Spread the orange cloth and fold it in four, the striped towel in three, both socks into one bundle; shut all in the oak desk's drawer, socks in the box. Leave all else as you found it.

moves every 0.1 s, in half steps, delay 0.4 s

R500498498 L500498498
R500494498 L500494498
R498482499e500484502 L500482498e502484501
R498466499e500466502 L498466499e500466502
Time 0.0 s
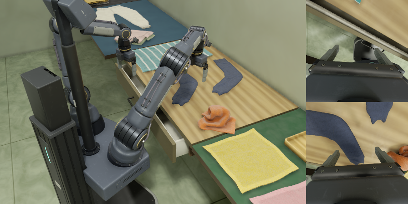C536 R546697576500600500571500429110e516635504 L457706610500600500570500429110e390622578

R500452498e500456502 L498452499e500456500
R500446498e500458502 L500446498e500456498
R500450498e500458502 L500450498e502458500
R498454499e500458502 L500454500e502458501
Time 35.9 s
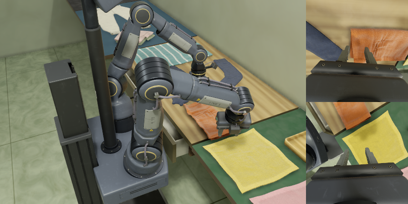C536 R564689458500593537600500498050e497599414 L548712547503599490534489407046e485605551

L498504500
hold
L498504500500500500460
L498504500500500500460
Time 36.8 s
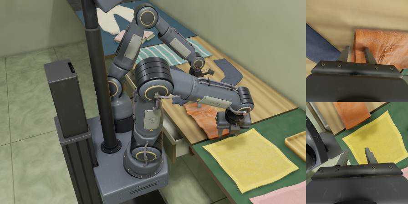C536 R564689458500593537600500498050e497599414 L547720548504599490538489408045e489607552

hold
hold
hold
L499494494505500503500
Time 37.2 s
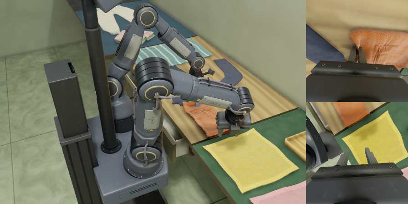C536 R564689458500593537600500498050e497599414 L547720547505599489538488408006e489607552

L501478487507500503500
L508458471509500504500
L515440459512500505500
L520432446514500505500e495488444
L524434435516500507500
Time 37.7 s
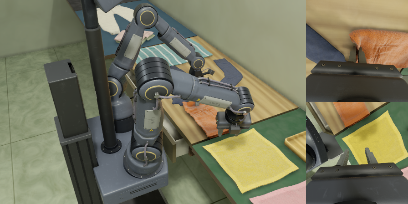C536 R564689458500593537600500498050e497599414 L547720547504599490538489408005e488606551

L528446426516500507500
L531458421516500507500
L532474416514500507500
L533492414514500507500
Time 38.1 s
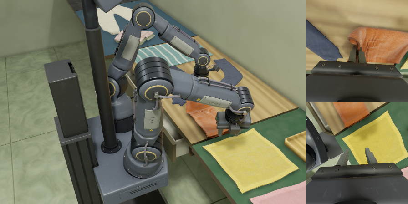C536 R564689458501593537600500498050e497599414 L550709539501600498539498408005e486604543

L531510415516500507500
L529526415516502507500
L527538430515502505500
L523548441514500505500
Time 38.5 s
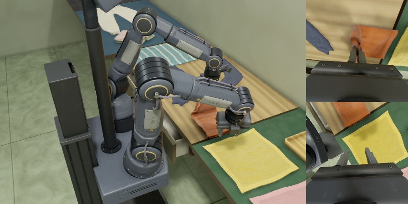C536 R564689458500593537600500498050e497599414 L557700522496599509539510408005e490605529

L516550455513500503500
L511546467511500504500
L505532478507500503500
L503522487505500503531
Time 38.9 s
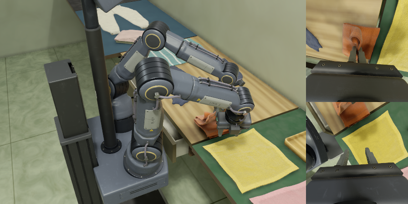C536 R564689458501593537600500498050e497599414 L564704505491598520537522410005e500615514

L501510496
hold
L498498500
hold
